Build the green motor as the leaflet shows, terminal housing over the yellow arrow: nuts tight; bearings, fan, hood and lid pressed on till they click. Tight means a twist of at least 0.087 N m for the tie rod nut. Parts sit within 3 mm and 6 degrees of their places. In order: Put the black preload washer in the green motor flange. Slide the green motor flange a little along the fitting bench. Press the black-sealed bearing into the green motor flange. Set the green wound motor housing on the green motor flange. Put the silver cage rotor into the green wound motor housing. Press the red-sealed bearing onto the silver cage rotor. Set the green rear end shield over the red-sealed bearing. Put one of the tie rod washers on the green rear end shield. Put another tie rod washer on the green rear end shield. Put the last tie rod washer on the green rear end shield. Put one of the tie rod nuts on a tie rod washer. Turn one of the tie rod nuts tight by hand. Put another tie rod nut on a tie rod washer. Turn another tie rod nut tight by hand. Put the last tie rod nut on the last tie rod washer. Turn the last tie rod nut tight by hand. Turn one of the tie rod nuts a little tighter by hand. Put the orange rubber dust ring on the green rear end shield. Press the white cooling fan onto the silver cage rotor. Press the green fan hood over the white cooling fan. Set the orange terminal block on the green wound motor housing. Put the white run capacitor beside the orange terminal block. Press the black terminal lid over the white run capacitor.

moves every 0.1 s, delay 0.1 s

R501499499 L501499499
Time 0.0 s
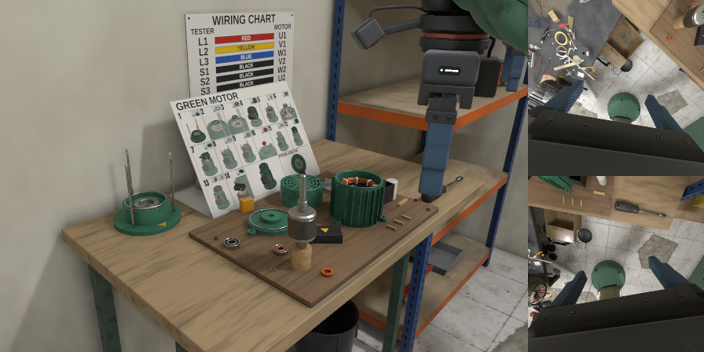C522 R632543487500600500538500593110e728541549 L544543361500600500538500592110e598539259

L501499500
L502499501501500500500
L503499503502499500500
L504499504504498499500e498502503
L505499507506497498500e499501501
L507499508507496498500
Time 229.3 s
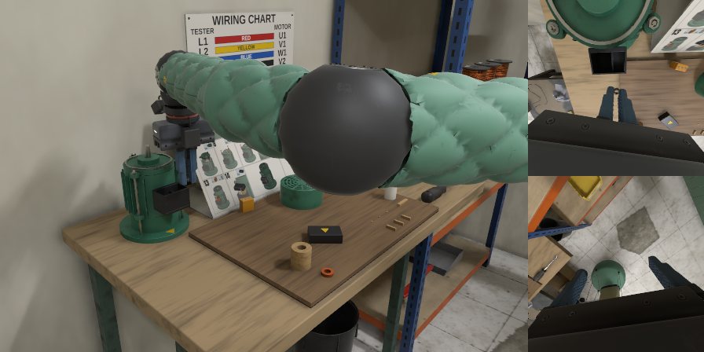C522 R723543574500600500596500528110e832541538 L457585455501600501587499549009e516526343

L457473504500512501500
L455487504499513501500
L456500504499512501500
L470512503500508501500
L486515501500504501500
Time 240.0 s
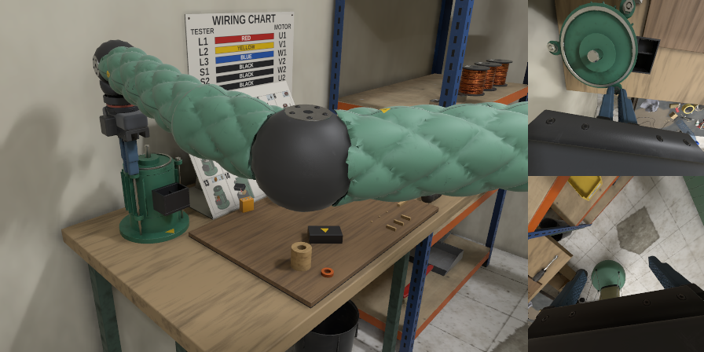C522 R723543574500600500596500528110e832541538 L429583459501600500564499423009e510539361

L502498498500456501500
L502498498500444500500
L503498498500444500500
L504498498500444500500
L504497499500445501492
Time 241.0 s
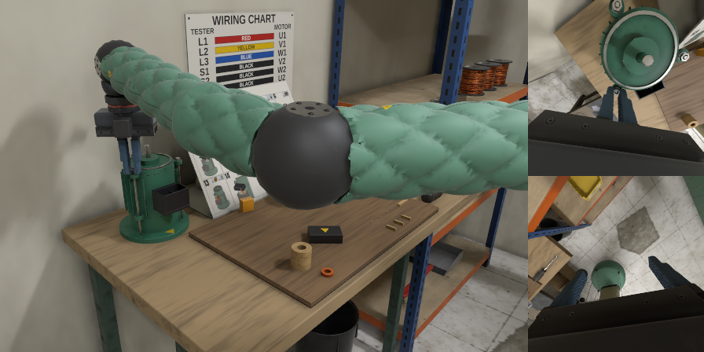C522 R723543574500600500596500528110e832541538 L430583458501600500600499495009e510538360

L499497500500556501500
L500497500501537501506
L501497499501496501500
L502497498500460501500
L503498497500446500500
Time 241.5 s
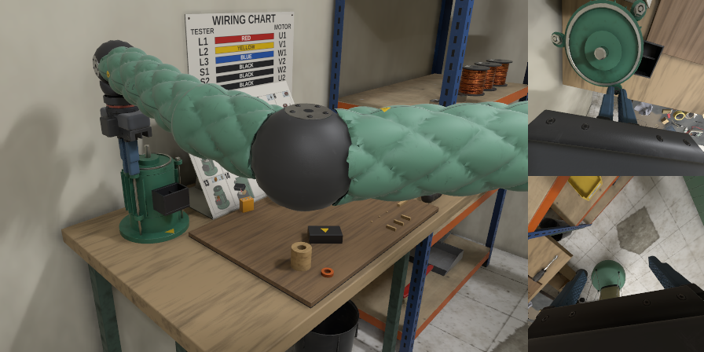C522 R723543574500600500596500528110e832541538 L430583459500600500577500436015e510538360

L504499498500443500500
L504498498500443500500
L503498499500453500492
L501497499500491500500
L500498499500531500500
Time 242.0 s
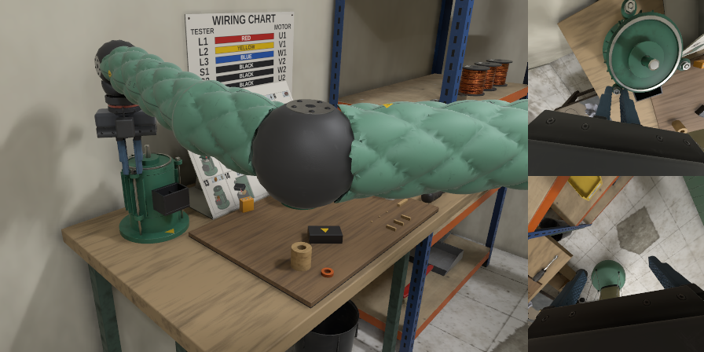C522 R723543574500600500596500528110e832541538 L430583458500600500597500524014e510537359

L499498499500553500500
L499498499500558500500
L499498500501558500497
L499498500501554500506
L500498499501522501500
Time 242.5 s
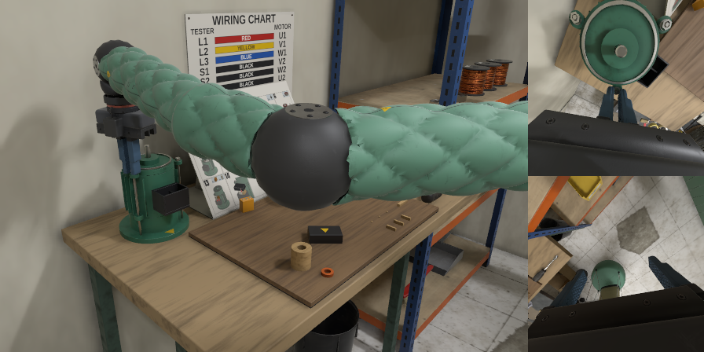C522 R723543574500600500596500528110e832541538 L430583458501600500587499450009e510539361

L501498498500479501500
L503498498500453501500
L504498499500445500500
L504497498500444500500
L504498499500443500500
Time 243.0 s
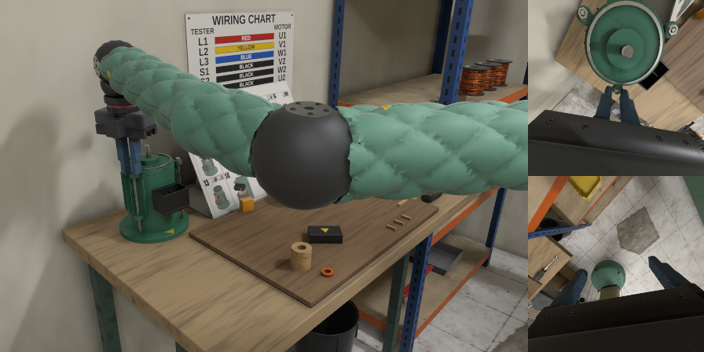C522 R723543574500600500596500528110e832541538 L430583458500600500597500477015e510538360

L503498499500467500492
L501498499500510500500
L500498498500543500500
L499498498500555500500
L499498499500555500500
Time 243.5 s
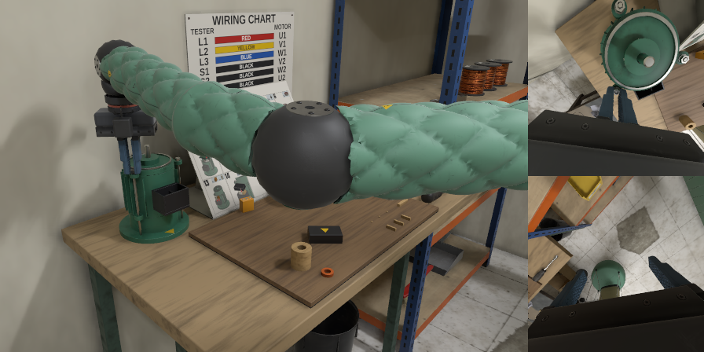C522 R723543574500600500596500528110e832541538 L430583458500600500600500498009e510538360

L499498499501555500497
L499498499501544501506
L501498499500505501500
L502498498500466501500
L504498498500447500500
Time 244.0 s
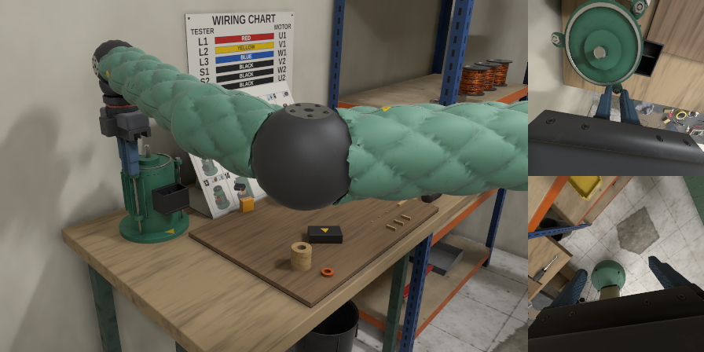C522 R723543574500600500596500528110e832541538 L429583458500600500575500434015e510539361

L504497498500444500500
L504497499500443500500
L503498499500448500492
L502498498500484500500
L501498498500526500500
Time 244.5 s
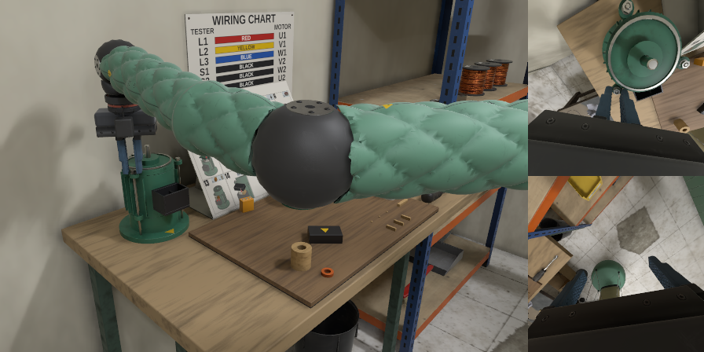C522 R723543574500600500596500528110e832541538 L430583458500600500597500523015e510537360

L499498498500550501500
L499498499500556501500
L499498499500556500497
L499498500500557500506
L500498499501529500500
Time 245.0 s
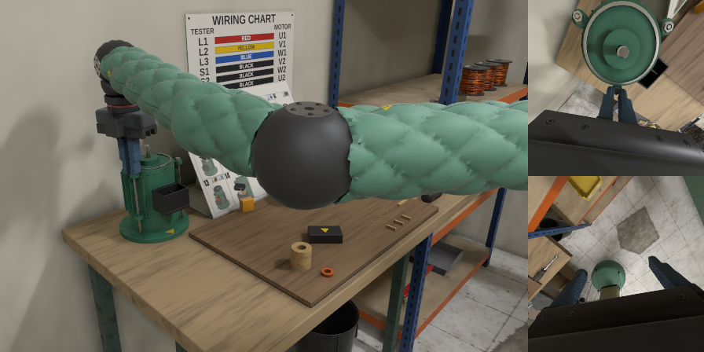C522 R723543574500600500596500528110e832541538 L430583458500600500588500453009e510538361

L501498498501486501500
L502498498500455501500
L504498498500445500500
L504497499500444500500
L504497499500443500500
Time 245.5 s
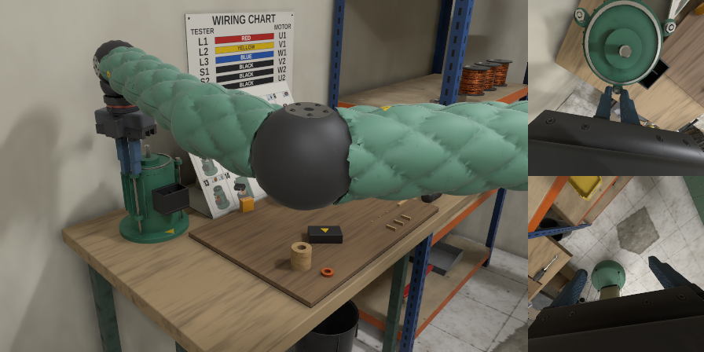C522 R723543574500600500596500528110e832541538 L430583458500600500596500473015e510538360

L503498499500461500492
L502498498500501500500
L500498498500537500500
L500498498500554500500
L499498499501556500500
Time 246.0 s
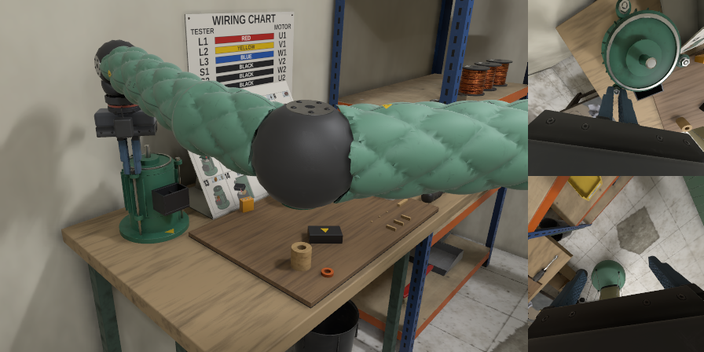C522 R723543574500600500596500528110e832541538 L430583458501600500600499502010e510538360

L499498499501557500500
L499498500500550501506
L501498499500512501500
L502498498500471501500
L503498498500449501500
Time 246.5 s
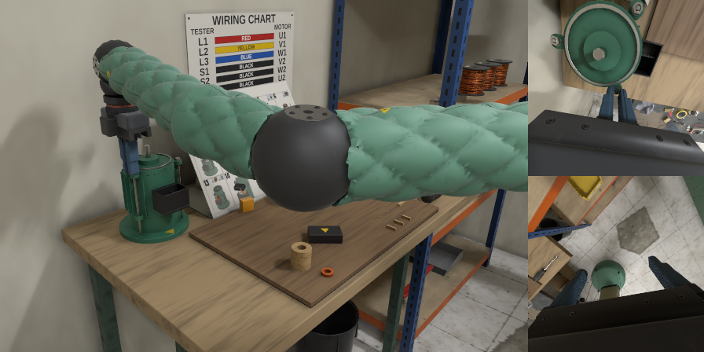C522 R723543574500600500596500528110e832541538 L429583458501600500574500433013e510539361

L504498498500444500500
L504498498500444500500
L504498498500444500492
L503498499500475500500
L501498499500519500500
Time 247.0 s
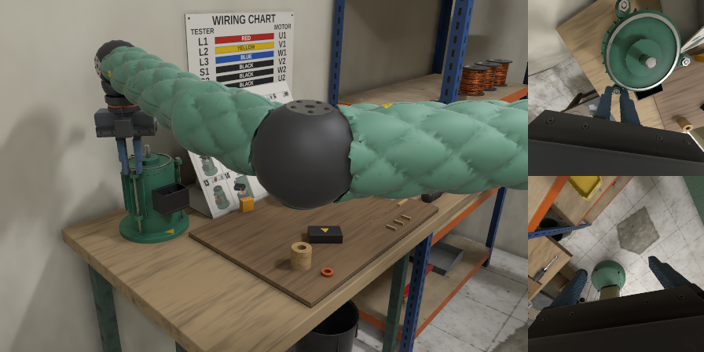C522 R723543574500600500596500528110e832541538 L430583458500600500598500521015e510537360

L499498499501547500500
L499498499501556500500
L499498499501557501497
L499498500500558501500
L500498500500546501500
